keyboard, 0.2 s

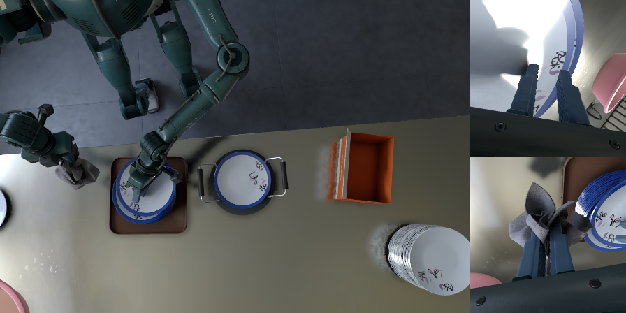R -467 970 122, 3 98 -17, 98 1 21, 7. L -301 1086 27, -37 71 -60, -38 -71 -60, 22. Base. Camera 2000, -2 99 13, 100 2 0

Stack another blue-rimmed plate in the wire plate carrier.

R> x1 L> d3 r15 w5 j1 z2
